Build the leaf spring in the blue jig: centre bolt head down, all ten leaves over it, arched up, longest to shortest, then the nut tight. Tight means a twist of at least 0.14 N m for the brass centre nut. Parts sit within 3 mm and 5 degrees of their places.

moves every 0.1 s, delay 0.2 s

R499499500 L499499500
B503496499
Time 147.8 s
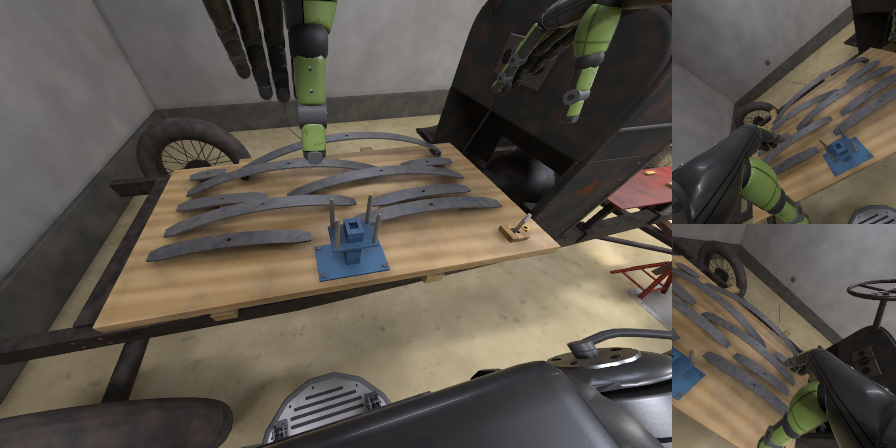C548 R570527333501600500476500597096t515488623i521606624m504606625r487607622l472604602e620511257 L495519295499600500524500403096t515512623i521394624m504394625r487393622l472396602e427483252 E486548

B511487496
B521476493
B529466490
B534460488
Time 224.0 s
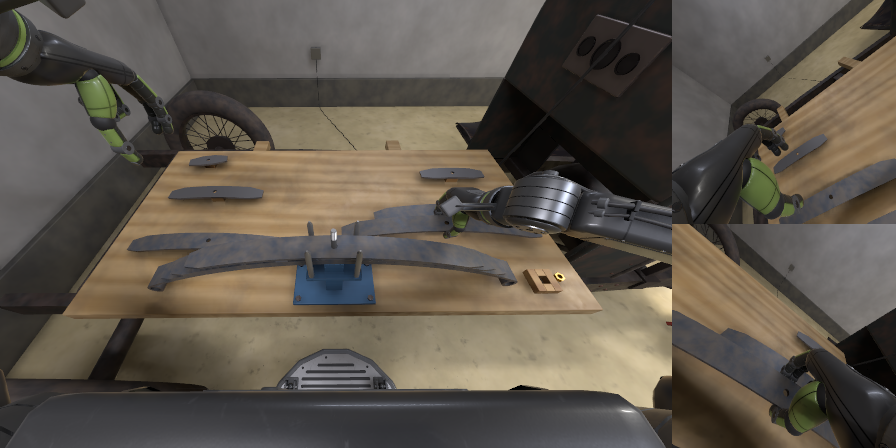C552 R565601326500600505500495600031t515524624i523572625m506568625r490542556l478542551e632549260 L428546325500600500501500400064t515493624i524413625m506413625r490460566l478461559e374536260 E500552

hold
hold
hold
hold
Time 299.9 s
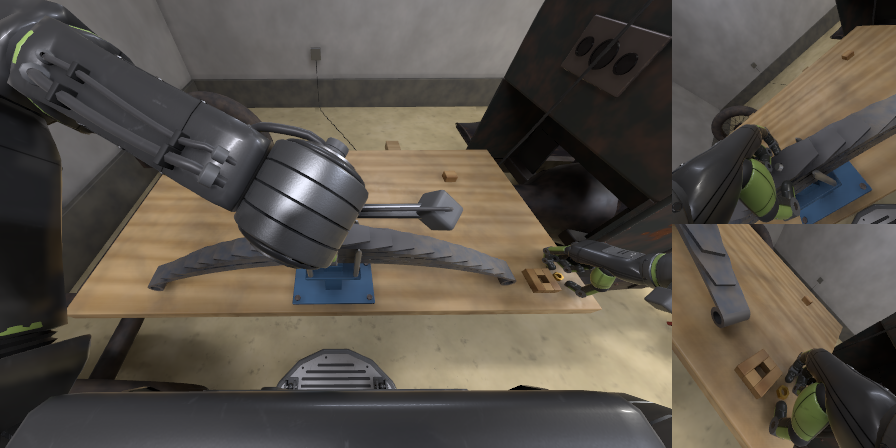C552 R625617300500600500467500595016t517526607i517569607m506543575r490540566l479539560e629565205 L501575297500600501499501400023t516479606i516426607m506455562r490457556l478458551e430514301 E500552

hold
Rt501505500i501495500 L499503500t501491498i502510496
Lt500499500i500501500
Ri500495500 Lt500502500i500498500
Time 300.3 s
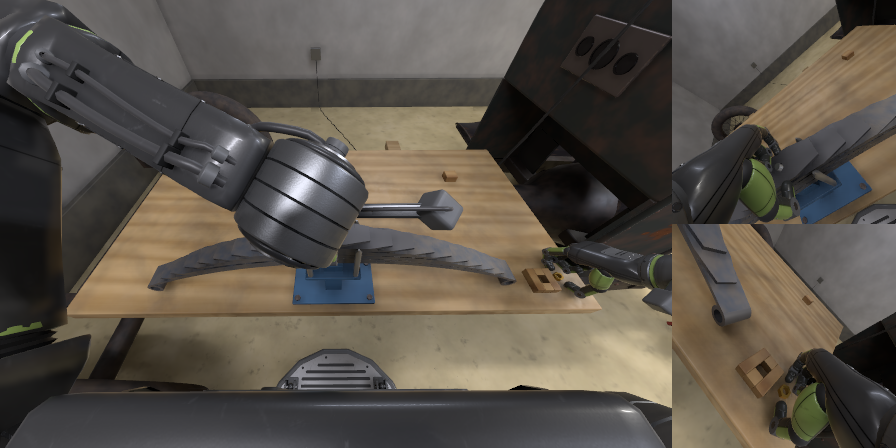C552 R625617300500600500467500595014t517526607i517568608m506543575r490540566l479539560e629565205 L501575297500600501499501400023t516479606i516426608m506455562r490457556l478458551e430514302 E500552

Rt500502500i500495500 Lt499504503i499497500
Ri500495500 L498503501t499507505i499495503m500501503r500501502l500501501
Rt500501500i501495500 Lt499509506i499495503m500501506r500504503l501502505
Rt500498500i500499500 L498503500t499510506i499497502m500500507r500501505l500501503
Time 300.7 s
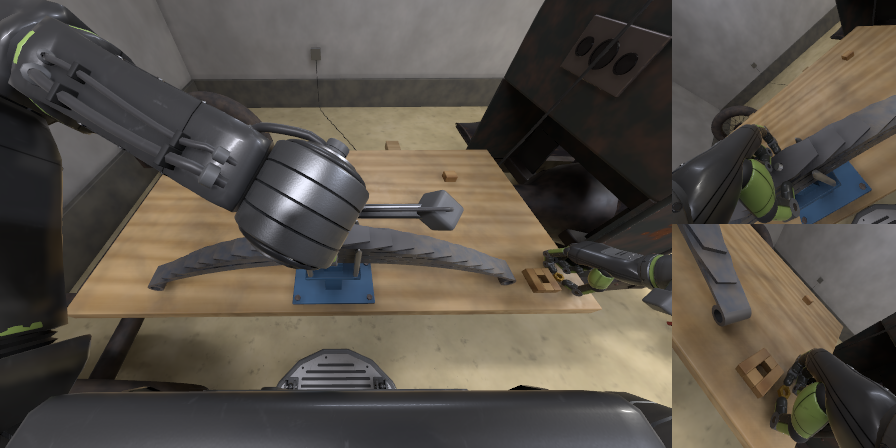C552 R625617300500600500467500595006t518531607i518561608m506543574r490540566l479539560e628565205 L501574298500600501499501400028t515481606i515420610m506456564r490458557l478459552e430514302 E500552

Rt500501499i500498499m500500498r500500499l500500499 L498502500t500511506i500501500m500500506r500501503l501501505
Rt500503498i500498498m500500497r500500497l500500497 L498496499t500512505i500501499m500500505r500499505l501501504
Rt500505498i501496498m500500497l501500497 L497484500500499500500t500503500i500501500m500501504
Rm500500497r500500497 L491471503500498499500t500497497l500501502
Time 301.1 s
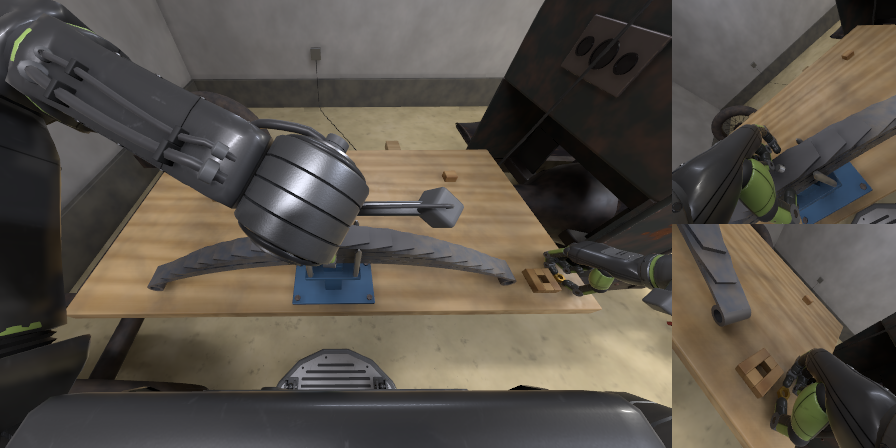C552 R625617300500600500467500595005t518531606i518560608m506543572r490540564l479539558e629565204 L500573297499600501499501400039t515492613i515420610m506456572r490459563l479461558e430513301 E500552

Rm500500497r500500497l501501498 L483466507t500495497r500500502
Rm500500497l500500498 L470472512m500500501l500500501
Rm500500497r500500497l500500498 L459481517499500500500
Rt500502499i501495498m500500497l500500498 L454487519r500501501
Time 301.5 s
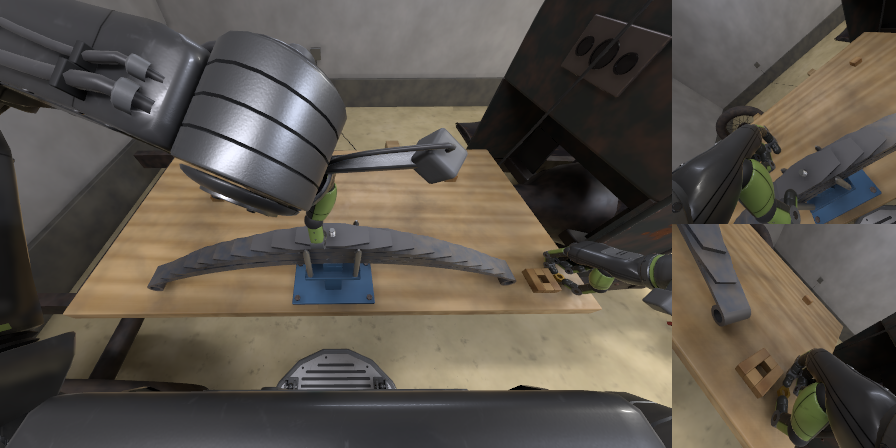C552 R625617300500600500467500595005t518532606i518561608m506543569r490540561l479539555e628565205 L491560302500600501501501400034t515487609i515420611m506457574r490459565l478461559e418511296 E500552

L453489520e450517476
Rm500501498r500501498l500501498 L453489519e454517473
L453489519e459519472
R500498501 L453489520
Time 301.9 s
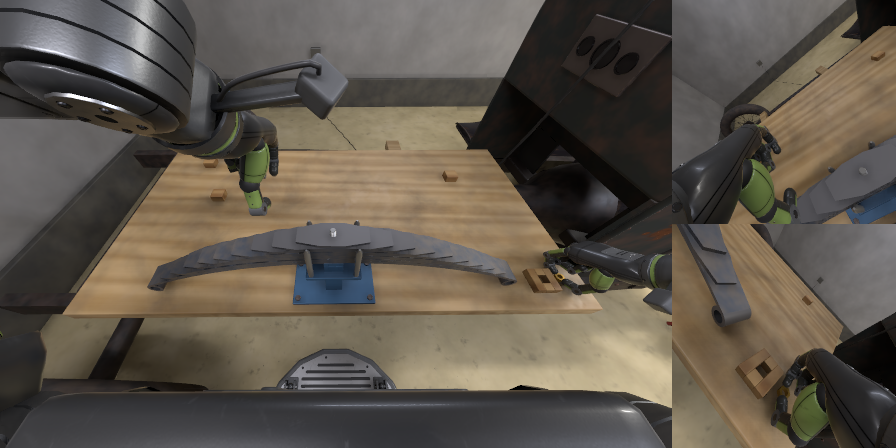C552 R625617300500600500467500595005t518532606i519560608m506544566r490540559l479540553e629565204 L473556309500600500501500400034t515487609i515420611m506457574r490460566l479461560e396519285 E500552

R499496501m500500499r499502499l500501500 L453489520
R499494500 L454490519
R499492500 L454490519
R499491500 L455489519
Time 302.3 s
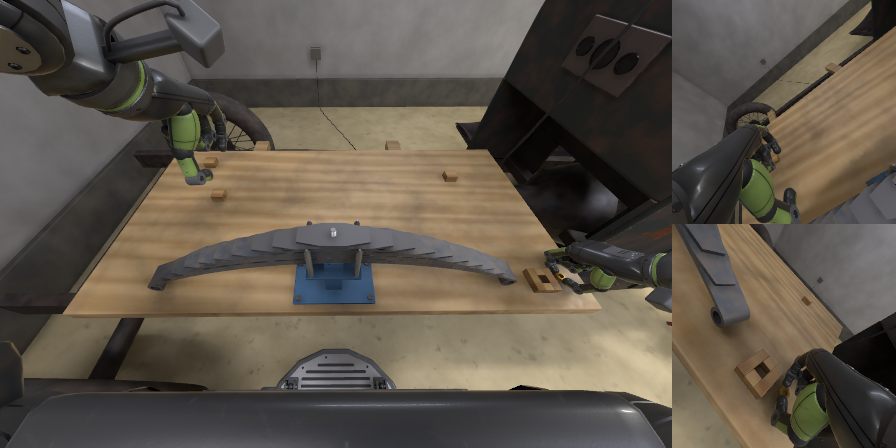C552 R626616300500600500467500595005t518532606i519560608m506544565r490542557l478541552e629565205 L453551318500600500501500400034t515487609i515420611m506457574r490460566l479461560e382528273 E500552

R499491500 L458490517
R500491501 L468493513
R500492501 L478495510
L489498505
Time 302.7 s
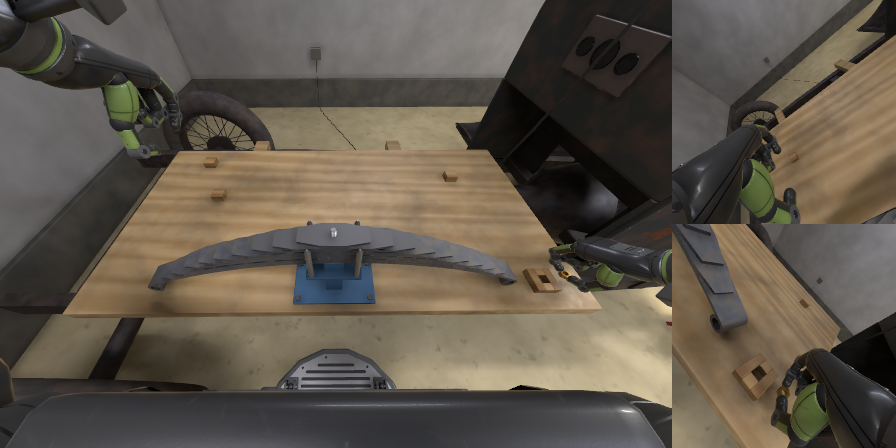C552 R626611301500600500467500595005t518532606i519560608m506544564r490542557l478541552e629564205 L435547325500600500501500400034t515487609i515420611m506457574r490460566l479461560e377533265 E500552

R499498500
hold
hold
hold
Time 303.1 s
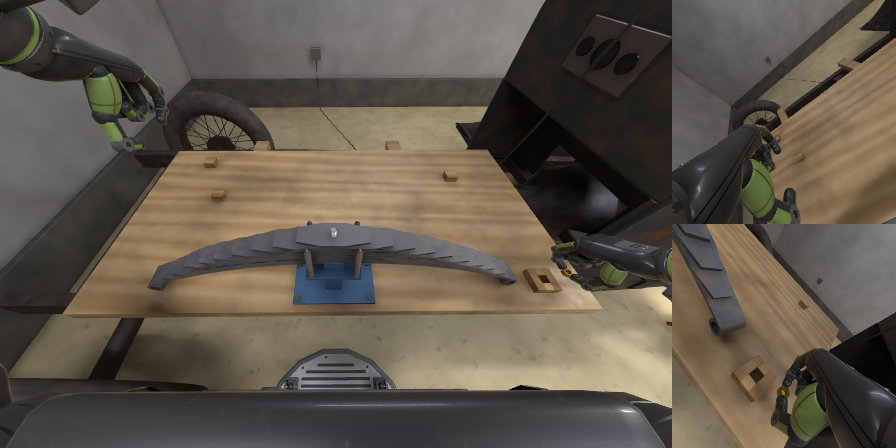C552 R626611300500600500467500595005t518532606i519560608m506544564r490542557l478541552e629564205 L433546326500600501501501400034t515487609i515420611m506457574r490460566l479461560e376534264 E500552

L499499501
Lt505498501i500497501m500500501
Lt529483504i500482504m499501515r500501505l500500501
Lt548462496i504458500m497471545r498491535l499500516
Lt549443481i506451492m497419544r494449554l493478540
Lt524435467i509463487m499398513r493405531l483435536
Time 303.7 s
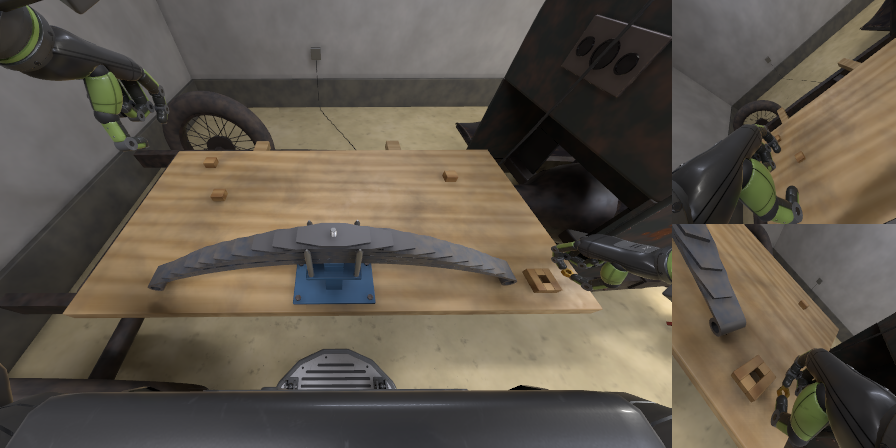C552 R626611300500600500467500595005t518532606i519560608m506544564r490542557l478541552e629564205 L433546326500600501501501400030t533479613i515408614m506458584r490461570l478461561e376534264 E500552

Lt495444467i508482489m501424486r495411500l482420508
Li506492493l485441486
Lt491489493i501499500m500494495
Lt496505506i494522517m499522512r500507504l498496496
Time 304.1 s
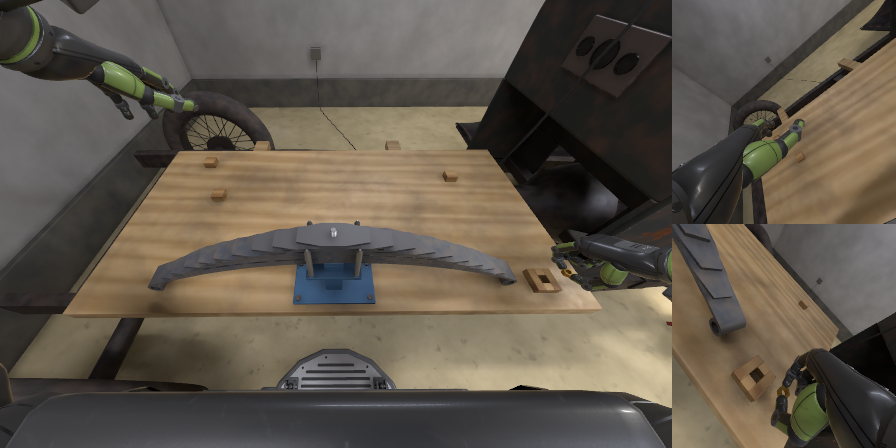C552 R626611300500600500467500595005t518532606i519560608m506544564r490542557l478541552e629564205 L433546326500600501501501400028t564401576i526362601m504353609r483364606l460384592e376534264 E500552

Lt493521513i490555528m499569514r502545516l502521513
Lt482534512i493580520m501596481r505586496l512562511
Lt470543502i498564507m503575454r506583459l518577481
Lt471537495i501535498m502534459r505549451l515556460
